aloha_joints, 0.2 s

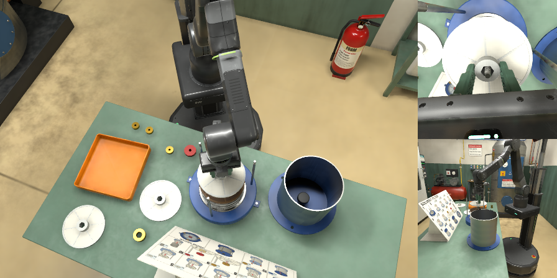R joints -1 34 88 0 58 4, 540 -56 192, 0 0 -100, 6 100 0, 39. Torso joints 466. Base. Camera 917 -111 1170, -45 4 -89, 20 98 -6
[-0.018, 0.595, 1.540, 0.003, 1.004, 0.071, 0.36, 0.466, 0.000, 0.000, 0.000]

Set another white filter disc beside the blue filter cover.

[-0.018, 0.540, 1.494, 0.003, 1.107, 0.072, 0.21, 0.466, 0.000, 0.000, 0.000]
